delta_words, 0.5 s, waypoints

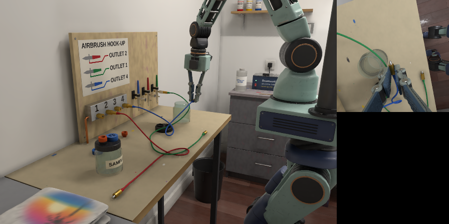R 112 279 1163, -6 100 4, 89 7 -44, 12. Base. Camera 407, 0 29 96, 100 0 0

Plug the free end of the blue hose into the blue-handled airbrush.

R left 74 down 1 away 12 tipnear 1 ccw 47 tipright 2 close 12 B500500500
